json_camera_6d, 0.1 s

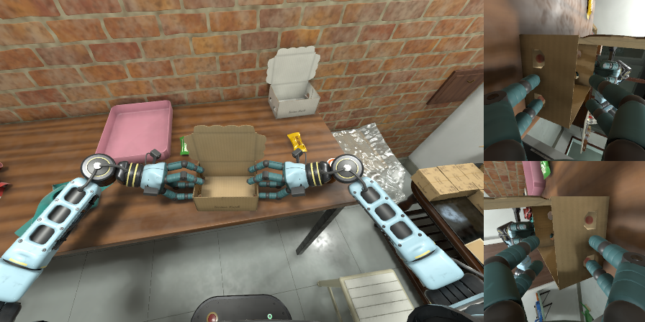R 45 60 559, -90 18 39, 42 59 69, 60, tips 19 -38 131, 19 38 131, -19 38 131, -19 -37 131. L -129 62 558, 90 18 40, 42 -61 -68, 60, tips 19 38 131, 19 -38 131, -19 -38 131, -19 38 131. Base. Head -2 52. Camera 546, 0 -62 -78
{"right": {"position": [0.045, 0.060, 0.559], "rotation": [0.109, -0.785, 0.610, 0.421, 0.593, 0.687], "gripper": 0.060, "thumb": [0.019, -0.038, 0.131], "index": [0.019, 0.038, 0.131], "middle": [-0.019, 0.038, 0.131], "ring": [-0.019, -0.037, 0.131]}, "left": {"position": [-0.129, 0.062, 0.558], "rotation": [-0.122, -0.776, 0.619, 0.419, -0.606, -0.676], "gripper": 0.060, "thumb": [0.019, 0.038, 0.131], "index": [0.019, -0.038, 0.131], "middle": [-0.019, -0.038, 0.131], "ring": [-0.019, 0.038, 0.131]}, "base": [0.000, 0.000, 0.000], "head": [-0.034, 0.901]}

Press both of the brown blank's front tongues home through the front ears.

{"right": {"position": [0.035, 0.060, 0.559], "rotation": [0.110, -0.785, 0.609, 0.421, 0.592, 0.687], "gripper": 0.060, "thumb": [0.019, -0.038, 0.131], "index": [0.019, 0.038, 0.131], "middle": [-0.019, 0.038, 0.131], "ring": [-0.019, -0.038, 0.131]}, "left": {"position": [-0.120, 0.061, 0.557], "rotation": [-0.121, -0.776, 0.619, 0.419, -0.605, -0.677], "gripper": 0.060, "thumb": [0.019, 0.038, 0.131], "index": [0.019, -0.039, 0.131], "middle": [-0.019, -0.038, 0.131], "ring": [-0.019, 0.038, 0.131]}, "base": [0.000, 0.000, 0.000], "head": [-0.034, 0.901]}
